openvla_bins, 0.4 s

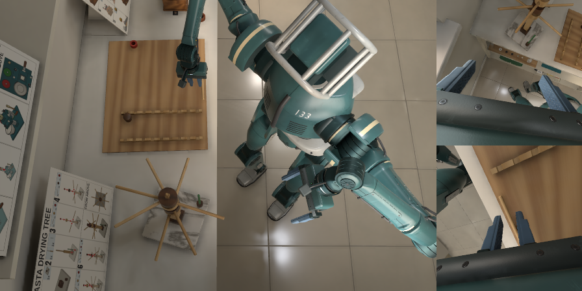R -89 -247 1702, 10 37 92, -99 -7 13, 24. L 199 144 1167, -53 38 76, -15 -92 36, 110. Base. Camera 1614, 1 -35 -94

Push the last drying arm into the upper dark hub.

142 88 172 128 102 110 55 128 128 128 128 128 128 255 128 128 128
